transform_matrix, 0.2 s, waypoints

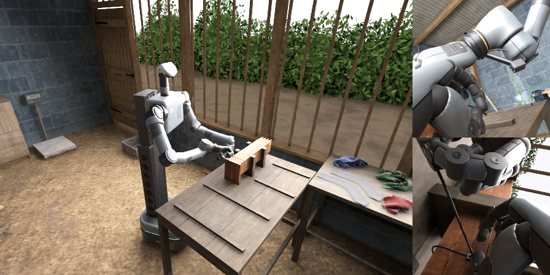R 557 -6 925, 80 -34 -50, 42 91 5, 6, tips 20 30 109, 25 60 109, 6 44 75, -13 40 67. L 441 30 878, -23 -85 -48, -20 52 -83, 0, tips 14 -43 106, 24 -48 109, 6 -45 63, -14 -43 56. Base. Camera 873 -1435 1815, -30 85 -44, 94 34 0
right matrix: -0.435 0.419 0.797 0.557 0.249 0.906 -0.341 -0.006 -0.865 0.049 -0.499 0.925; gripper: 0.006; thumb: 0.020 0.030 0.109; index: 0.025 0.060 0.109; middle: 0.006 0.044 0.075; ring: -0.013 0.040 0.067
left matrix: -0.953 -0.204 -0.226 0.441 0.089 0.524 -0.847 0.030 0.291 -0.827 -0.481 0.878; gripper: 0.000; thumb: 0.014 -0.043 0.106; index: 0.024 -0.048 0.109; middle: 0.006 -0.045 0.063; ring: -0.014 -0.043 0.056
base: 0.000 0.000 0.000

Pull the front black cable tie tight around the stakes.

right matrix: -0.433 0.418 0.799 0.558 0.248 0.907 -0.341 -0.007 -0.867 0.050 -0.496 0.928; gripper: 0.000; thumb: 0.017 0.034 0.108; index: 0.025 0.055 0.109
left matrix: -0.953 -0.203 -0.226 0.440 0.089 0.525 -0.847 0.030 0.291 -0.827 -0.482 0.877; thumb: 0.019 -0.049 0.103; index: 0.023 -0.041 0.104; ring: -0.013 -0.043 0.056
